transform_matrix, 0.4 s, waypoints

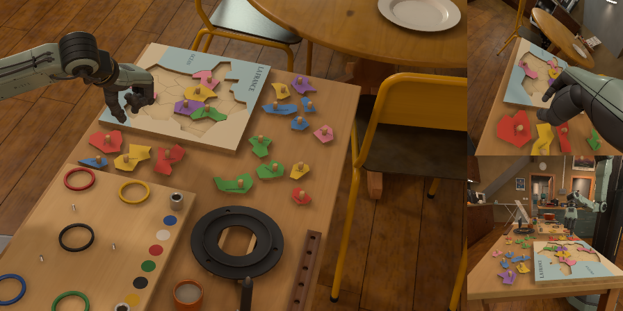R 408 170 75, 1 1 -100, 57 82 1, 9, tips 19 36 148, 21 77 150, 8 52 89, -14 48 80. Base. Camera 690 -954 1019, -2 73 -68, 100 7 4
matrix: -0.822 0.570 0.009 0.408 0.570 0.822 0.006 0.170 -0.004 0.010 -1.000 0.075; gripper: 0.009; thumb: 0.019 0.036 0.148; index: 0.021 0.077 0.150; middle: 0.008 0.052 0.089; ring: -0.014 0.048 0.080
base: 0.000 0.000 0.000

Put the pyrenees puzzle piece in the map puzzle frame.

matrix: -0.865 0.501 0.004 0.416 0.501 0.865 0.002 0.083 -0.002 0.004 -1.000 0.064; thumb: 0.020 0.037 0.148
